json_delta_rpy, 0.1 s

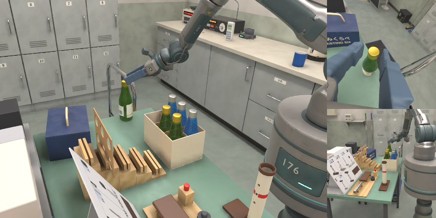R 304 -733 206, 60 -60 -53, -71 -70 0, 42. Base. Camera 840 244 628, -53 -71 -46, -81 58 3

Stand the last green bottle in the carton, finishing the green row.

{"arm": {"position": {"x": 5.2, "y": -3.7, "z": -4.9}}}
